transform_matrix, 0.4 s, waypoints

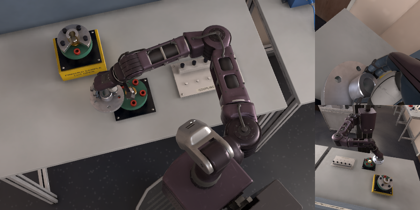R 486 17 982, 0 0 -100, 60 80 1, 34, tips 12 15 105, 21 62 106, 5 62 105, -9 35 47, -18 35 43. Base. Camera -19 200 2195, 28 -23 -93, -62 -78 0
matrix: -0.802 0.598 0.005 0.486 0.598 0.802 0.003 0.017 -0.002 0.005 -1.000 0.982; gripper: 0.034; thumb: 0.012 0.015 0.105; index: 0.021 0.062 0.106; middle: 0.005 0.062 0.105; ring: -0.009 0.035 0.047; little: -0.018 0.035 0.043
base: 0.000 0.000 0.000

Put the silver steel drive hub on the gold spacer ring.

matrix: -0.819 0.574 -0.001 0.466 0.574 0.819 -0.004 -0.057 -0.002 -0.003 -1.000 0.985; gripper: 0.019; thumb: 0.016 0.053 0.089; index: 0.018 0.040 0.099; middle: 0.004 0.043 0.098; little: -0.018 0.035 0.042
